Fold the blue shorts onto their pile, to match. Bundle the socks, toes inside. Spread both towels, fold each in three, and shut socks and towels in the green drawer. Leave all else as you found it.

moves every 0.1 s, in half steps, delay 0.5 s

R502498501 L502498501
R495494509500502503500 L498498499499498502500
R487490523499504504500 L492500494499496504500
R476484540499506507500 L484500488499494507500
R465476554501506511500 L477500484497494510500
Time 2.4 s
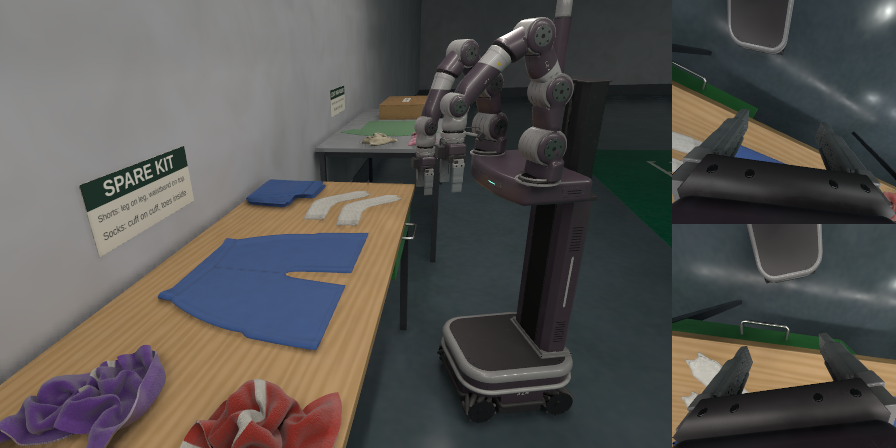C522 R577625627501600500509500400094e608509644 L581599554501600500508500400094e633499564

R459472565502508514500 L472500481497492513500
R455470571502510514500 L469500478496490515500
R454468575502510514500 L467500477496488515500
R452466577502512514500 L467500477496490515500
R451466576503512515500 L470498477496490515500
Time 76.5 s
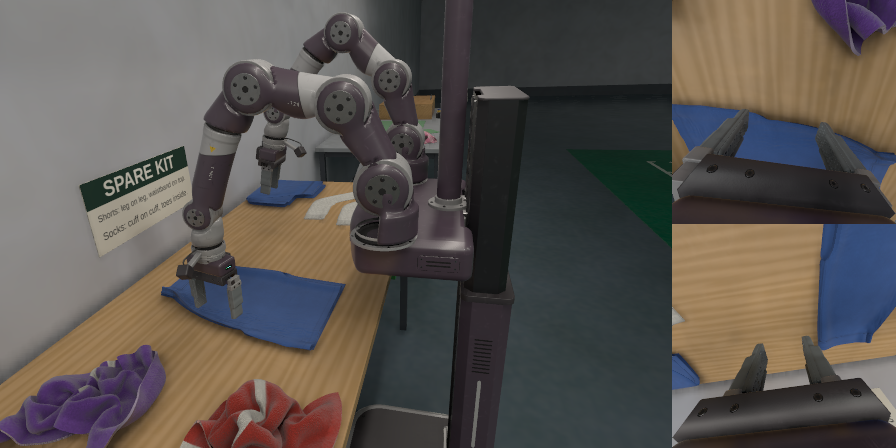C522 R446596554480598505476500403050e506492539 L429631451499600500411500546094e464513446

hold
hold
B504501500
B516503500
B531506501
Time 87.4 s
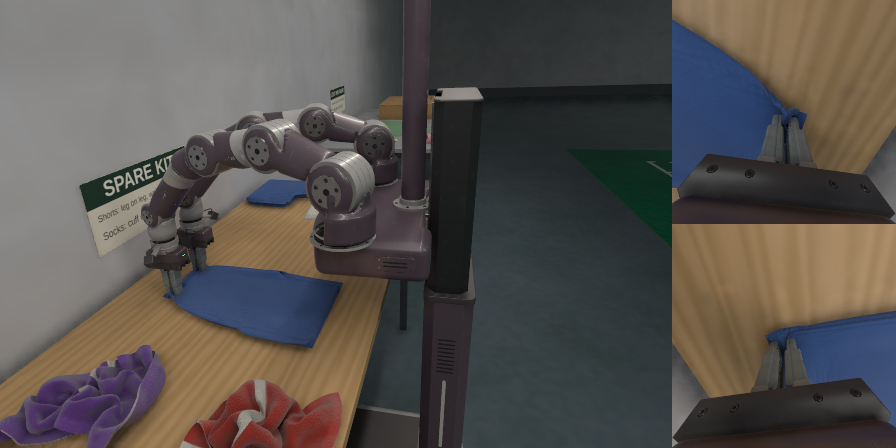C522 R391649533499600500597501475010e445547533 L384650501500600500403500524010e432549475

hold
R507500501 L504498498
R510492500 L507490498
R511482499500498500500 L507478498
R511470499500498503500 L510466497500500503500
R514462498502500504500 L514462495502500504500
R517460495502500504500 L517460495502500504500
R515464497501500506500 L517464495502500504500
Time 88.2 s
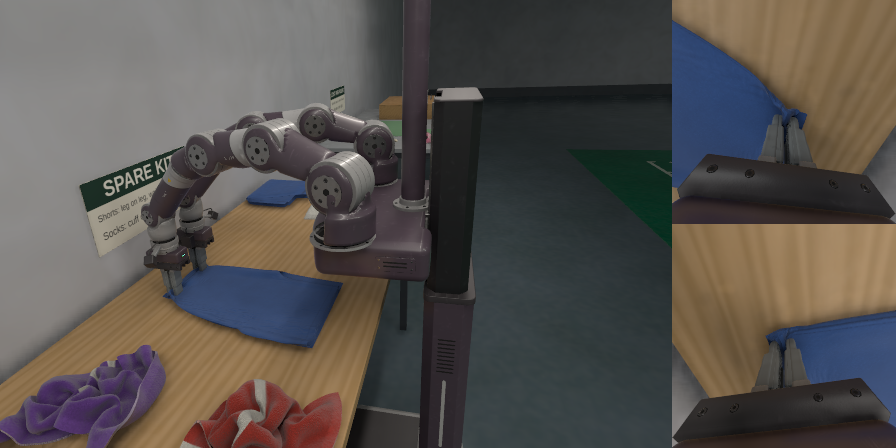C522 R391648533500600500597500475009e445546533 L384649501500600500403500524009e432547475

R514468498501500506500 L514468495502500504500
R511472499500500503490 L511474496500498503500
R510480497500500503500 L508480496500498503500
R506488499 L507488498
hold
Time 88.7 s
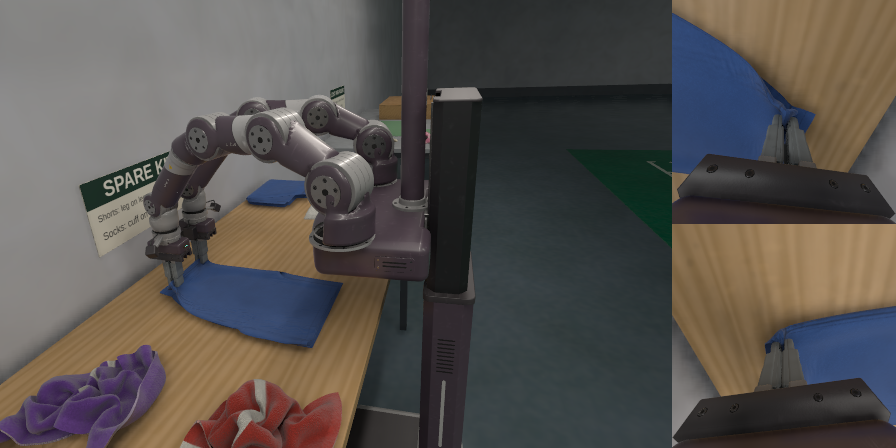C522 R394640533496600500597504476005e448535532 L387641500497600502403496524009e435536474

hold
R503500500
hold
hold
hold
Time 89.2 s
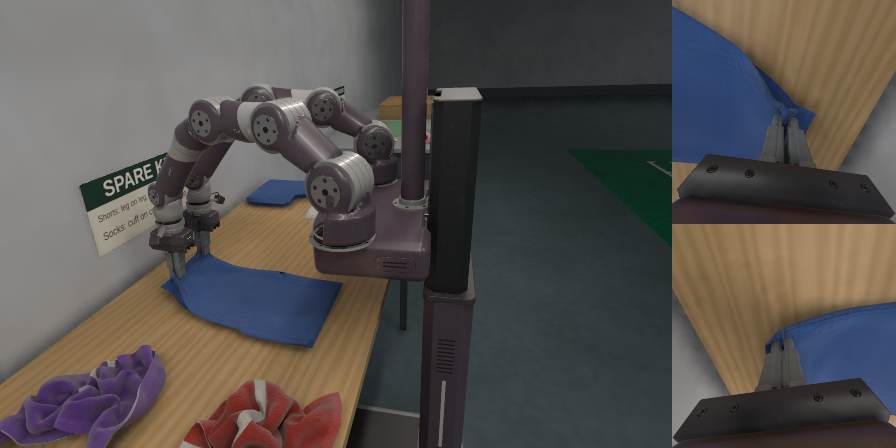C522 R396635532493600500597507476004e450530532 L389636499494600503403494524009e437531473

R502502501 L501504498
R499506502 L500510500498500499500
R497510500500500497500 L498514499500500497500
R497512500 L498518499500500497500
R498514503 L500522500500500497500
R498514503 L500522500497500498500
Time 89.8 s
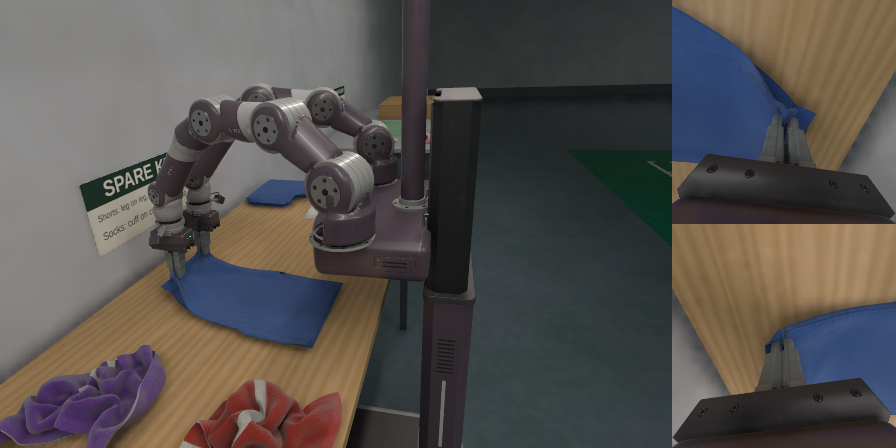C522 R396635532493600500597507476004e450530532 L389636499494600503403494524009e437532473

R497514500501502498500 L500522500497500498500
R497516500 L500522500500500497500
R496516502500500497500 L498524499500500497500
R499514502 L498522499498500496528
R499508502 L493508499
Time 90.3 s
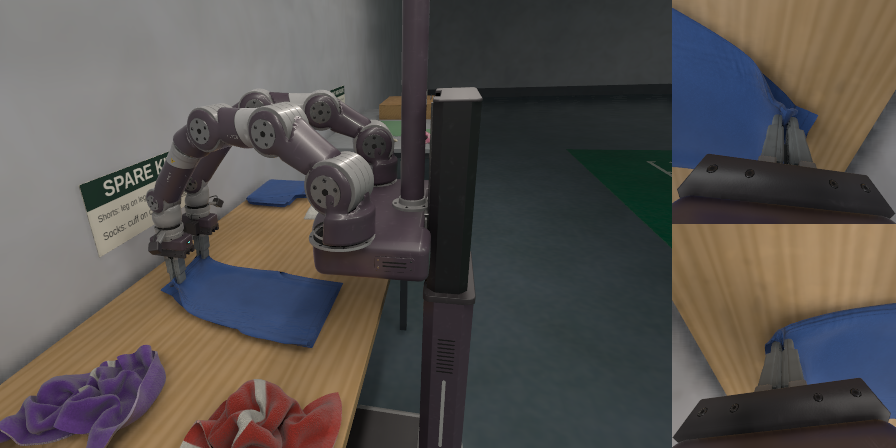C522 R395639533495600500597505476004e448534532 L388641499497600502403497524009e435537474

L487494500500500500532
L487488500
L492490501
hold
L500498500
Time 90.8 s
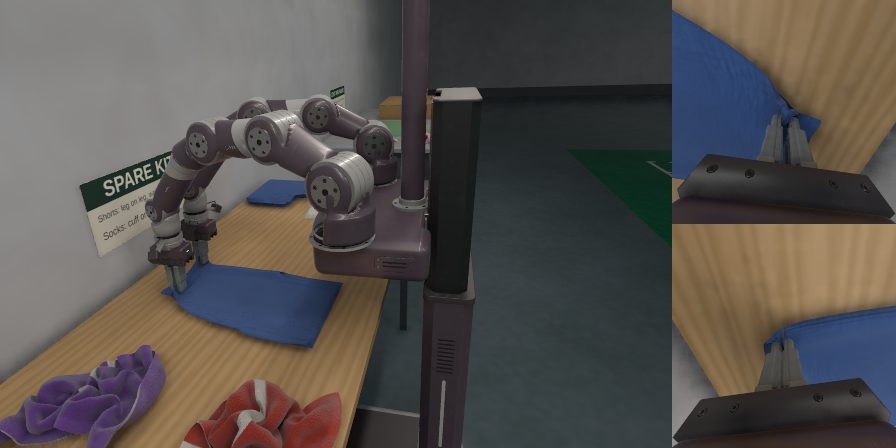C522 R394643533497600500597503476004e447539532 L387647500501600500403501524037e433544475

hold
hold
hold
hold
L502500501
